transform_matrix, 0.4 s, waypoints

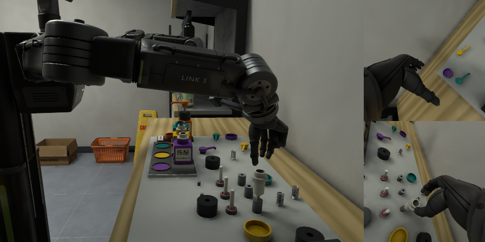R 560 -462 1007, 0 0 -100, 80 60 0, 39, tips 13 13 104, 20 66 105, 5 65 105, -9 34 55, -18 33 50. L 662 129 1092, 1 0 -100, -92 40 0, 81, tips 13 10 103, 18 -89 104, 3 -90 105, -11 -90 102, -24 -88 86. Base. Camera 275 -942 1217, 21 95 -24, 98 -22 0
right matrix: -0.605 0.796 0.000 0.560 0.796 0.605 0.004 -0.462 0.003 0.003 -1.000 1.007; gripper: 0.039; thumb: 0.013 0.013 0.104; index: 0.020 0.066 0.105; middle: 0.005 0.065 0.105; ring: -0.009 0.034 0.055; little: -0.018 0.033 0.050
left matrix: -0.396 -0.918 0.006 0.662 -0.918 0.396 0.002 0.129 -0.005 -0.005 -1.000 1.092; gripper: 0.081; thumb: 0.013 0.010 0.103; index: 0.018 -0.089 0.104; middle: 0.003 -0.090 0.105; ring: -0.011 -0.090 0.102; little: -0.024 -0.088 0.086
base: 0.000 0.000 0.000

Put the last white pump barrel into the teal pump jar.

right matrix: -0.598 0.802 0.000 0.561 0.802 0.598 -0.002 -0.465 -0.002 -0.002 -1.000 0.973; index: 0.020 0.065 0.105; little: -0.018 0.033 0.049
left matrix: -0.396 -0.918 0.006 0.662 -0.918 0.396 0.002 0.129 -0.004 -0.005 -1.000 1.092
